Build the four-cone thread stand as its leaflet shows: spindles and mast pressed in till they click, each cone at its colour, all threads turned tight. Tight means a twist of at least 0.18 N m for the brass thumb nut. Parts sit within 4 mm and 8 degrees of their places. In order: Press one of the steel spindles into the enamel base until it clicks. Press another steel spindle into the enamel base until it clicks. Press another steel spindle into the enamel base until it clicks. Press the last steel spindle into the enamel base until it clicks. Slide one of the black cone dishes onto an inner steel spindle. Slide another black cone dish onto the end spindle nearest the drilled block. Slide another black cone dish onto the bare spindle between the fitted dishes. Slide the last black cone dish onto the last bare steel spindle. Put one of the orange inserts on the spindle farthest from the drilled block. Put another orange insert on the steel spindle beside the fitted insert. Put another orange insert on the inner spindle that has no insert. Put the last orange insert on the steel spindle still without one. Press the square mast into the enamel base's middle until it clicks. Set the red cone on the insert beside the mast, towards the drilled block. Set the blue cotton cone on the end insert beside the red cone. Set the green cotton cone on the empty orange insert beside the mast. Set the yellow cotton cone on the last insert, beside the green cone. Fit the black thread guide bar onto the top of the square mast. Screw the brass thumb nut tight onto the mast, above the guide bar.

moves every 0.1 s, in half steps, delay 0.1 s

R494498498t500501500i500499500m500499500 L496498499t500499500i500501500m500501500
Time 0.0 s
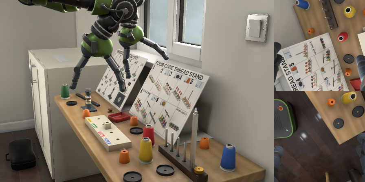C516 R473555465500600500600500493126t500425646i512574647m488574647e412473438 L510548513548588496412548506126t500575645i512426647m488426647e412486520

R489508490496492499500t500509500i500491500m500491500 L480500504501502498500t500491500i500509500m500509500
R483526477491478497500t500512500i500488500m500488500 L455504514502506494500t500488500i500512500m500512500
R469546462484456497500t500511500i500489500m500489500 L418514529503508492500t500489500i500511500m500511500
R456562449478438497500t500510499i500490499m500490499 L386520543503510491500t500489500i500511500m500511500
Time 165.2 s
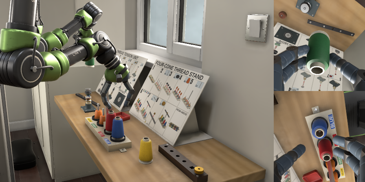C516 R484586519500600500403500475048t500467645i512532646m488532646e426536439 L442557636509598520428493569032t500524645i512475646m488474646e393540559

L570458378492562499500
L564474370492568497500
L559488366492574497500
L551506363493578496500
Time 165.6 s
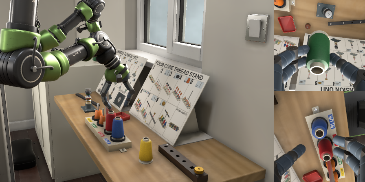C516 R484586519500600500403500475048t500467645i512532646m488532646e426536439 L455549615515598512459495591032t500524645i512475646m488474646e388539559

L545522363491582495500
L538542365491584495500
L530558369491586495500
L524574375492586493500
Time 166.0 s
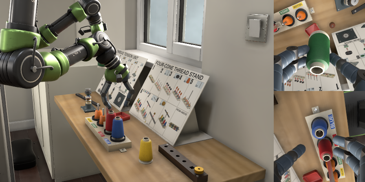C516 R484586519500600500403500475048t500467645i512532646m488532646e426536439 L464552590519598500507499600032t500524645i512475646m488474646e376537562

L518586381492588493500
L511598389494590494500
L505604400494590492500
L499598417496584492500
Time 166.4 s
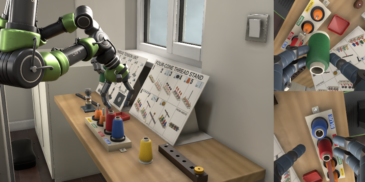C516 R484586519500600500403500475048t500467645i512532646m488532646e426536439 L467566569517598486557501582032t500524645i512475646m488474646e364533568

L498586438496574494500
L499568461497554497500
L500550483497530497500
L500528494499514497500
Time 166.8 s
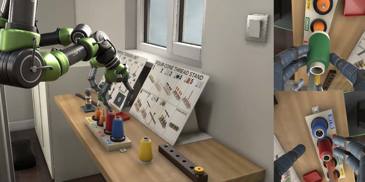C516 R484586519500600500403500475048t500467645i512532646m488532646e426536439 L467582556511597478588501547032t500524645i512475646m488474646e360531570

hold
hold
hold
L498520499
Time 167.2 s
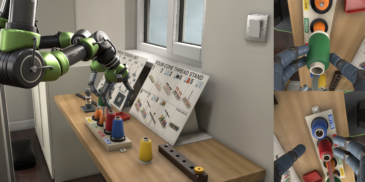C516 R484586519500600500403500475048t500467645i512532646m488532646e426536439 L467586555511597477591500542032t500524645i512475646m488474646e359531569

L496542499
L499560497
L499566497
L498564499
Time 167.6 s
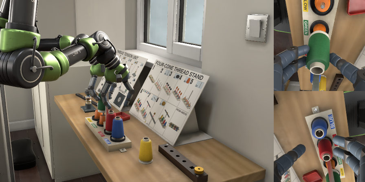C516 R484586519500600500403500475048t500467645i512532646m488532646e426536439 L467592555511597477591500542032t500524645i512475646m488474646e359531569

L498558499
L498546499
L500534500
L500520500
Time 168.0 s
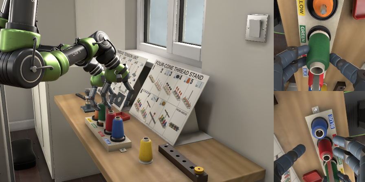C516 R484586519500600500403500475048t500467645i512532646m488532646e426536439 L467603555511597477591500542032t500524645i512475646m488474646e361531569

hold
L498502499
hold
hold
L500500500
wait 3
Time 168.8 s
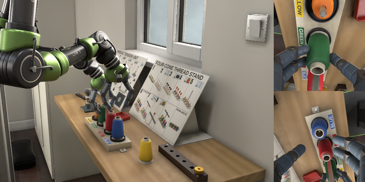C516 R484586519500600500403500475048t500467645i512532646m488532646e426536439 L467605555511597477591500542032t500524645i512475646m488475646e361532569

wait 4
R512498479500520500500t500498500i500502500m500502500 L498502499500498500500t500492498i500507499m500507498
R526496454500542500500 Lt500498500i500502500m500502500
R553504421500558500500 L498502499500498500500t500501500i500499500m500499500
R575514399498562499500 L498500499t500502500i500498500m500498500
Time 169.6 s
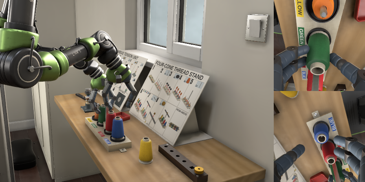C516 R487586514500600500401500490051t500465645i512533646m488533646e425536439 L467605555511597477590500543034t500525645i512475646m488474646e361532569

R590526387498560499500 L497482503t500503500i500497500m500497500
R593536388498554499500 L494460511500498500500t500505500i500495500m500496500
R587544401500548500500 L494436523502492501500t500506500i500495500m500495500
R572548419501540498500 L498420537505482504500m500497500
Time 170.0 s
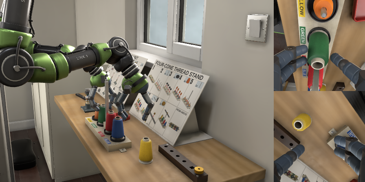C516 R502591495499600500403499526052t500465645i512534646m488534646e419536444 L466601556511597477590500544042t500529645i512471646m488470646e360531569

R547546449499528497500 L504406561508470507500
R526542475499516497500 L511398584511458510500
R510528491498508499500 L513396604513450511500t500501500
R503514497 L511396614514446513500
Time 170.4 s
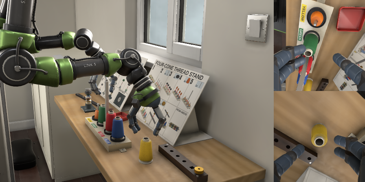C516 R510599486499600501409499542052t500465645i512534646m488534646e419537451 L467584568511598484580501560047t500533645i512468646m488468646e360531565

L505400620514446515500
L498402622512446515500
L487408624510450514500
L475412627509454511500
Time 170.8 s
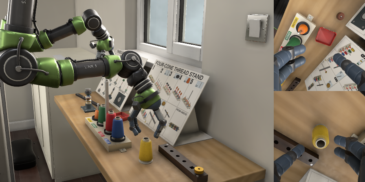C516 R511600486500600500409500542052t500465645i512534646m488534646e420538451 L468566590507600494556501583048t500533645i512468646m488468646e373536559

L465422627507460511500
L456430622507464509500
L456448603506470508500
L465464577504478506500
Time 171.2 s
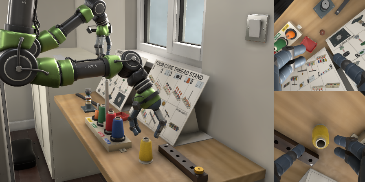C516 R511600486500600500409500542052t500465645i512534646m488534646e420538451 L462552612502600498533501594048t500533645i512468646m488468646e389539559

L478480545
hold
L496498505502498501500
L498498499
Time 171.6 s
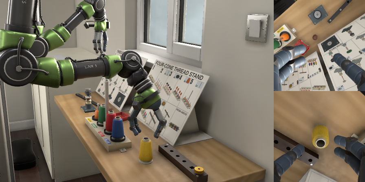C516 R511600486500600500409500542052t500465645i512534646m488534646e420538451 L459549620500600499526500596048t500533645i512468646m488468646e395540561

hold
R498502499
R499520504501500498500
R498538506t500504500i500496500m500496500 L498500499
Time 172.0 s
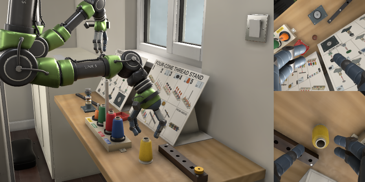C516 R511601486500600500409500542052t500465645i512534646m488534646e420538451 L459549620500600500526500597048t500533645i512468646m488468646e395540561

R499548504
R499548502t500504500i500496500m500495500
R498540499t500504500i500496500m500496500
R498530499t500504500i500496500m500495500
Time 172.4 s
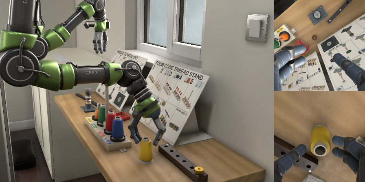C516 R511609487500600500409500542044t500469645i512530646m488529646e421538452 L459549620500600500526500597048t500533645i512468646m488468646e395540561

Rt500504500i500496500m500496500
R499506497t500504500i500496500m500496500
Rt500504500i500496500m500496500
Rt500500501i500500501m500500501
Rt500504499i500497499m500497499
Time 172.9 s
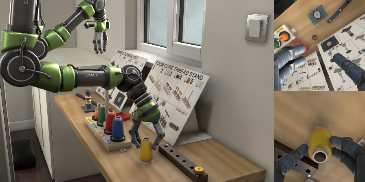C516 R511612487500600500409500542036t500473646i512526647m488525647e421538452 L459549620500600500526500597048t500533645i512468646m488468646e395540561

R498500499t500510497i500493498m500493498
Rt500513496i500490497m500490497
R498496499
R496480501500498500500t500512496i500490497m500490497
R489460501500494500500
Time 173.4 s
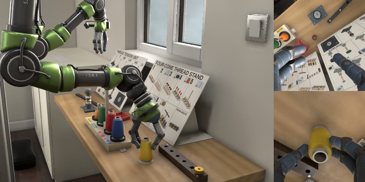C516 R511612487500600500409500542033t500475645i512525646m488524646e421538452 L459549620500600500526500597048t500533645i512468646m488468646e395540561

R466438507500484500500t500512497
R435426516500474500500
R408416528501466498500
R393414535503462499500
